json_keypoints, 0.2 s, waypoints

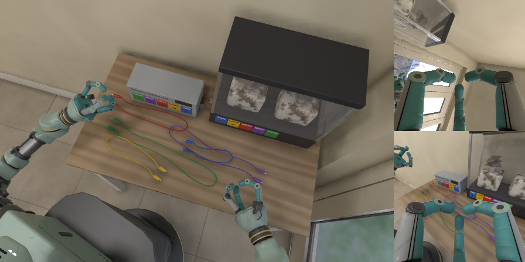R 460 -223 266, 59 76 -28, 57 -63 -52, 17, tips 0 -18 132, 13 8 131, -14 8 131. L 465 256 334, 68 -58 45, 48 82 33, 19, tips 0 19 131, 14 -8 131, -14 -8 131. Base. Camera 245 -186 1101, 33 17 -93, 54 -84 4
{"right": {"points": [389.1, -314.3, 299.3, 449.3, -211.5, 275.6, 470.4, -235.0, 256.3], "thumb": [0.0, -18.5, 131.5], "index": [13.3, 7.6, 130.8], "middle": [-13.7, 7.7, 130.8]}, "left": {"points": [383.5, 324.7, 279.1, 474.3, 271.4, 339.9, 455.9, 239.7, 327.3], "thumb": [0.0, 19.5, 131.5], "index": [14.1, -8.2, 131.0], "middle": [-14.1, -8.2, 130.9]}, "base": [0.0, 0.0, 0.000]}

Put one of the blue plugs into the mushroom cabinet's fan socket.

{"right": {"points": [390.4, -308.9, 284.8, 455.7, -207.8, 266.1, 476.4, -234.1, 241.9], "thumb": [0.0, -19.8, 132.9], "index": [16.5, 9.5, 131.9], "middle": [-16.5, 9.6, 131.9]}, "left": {"points": [382.1, 298.8, 276.1, 489.9, 253.7, 311.0, 467.5, 216.8, 305.3], "thumb": [0.0, 19.8, 132.6], "index": [17.2, -9.7, 132.2], "middle": [-17.2, -9.7, 132.2]}}
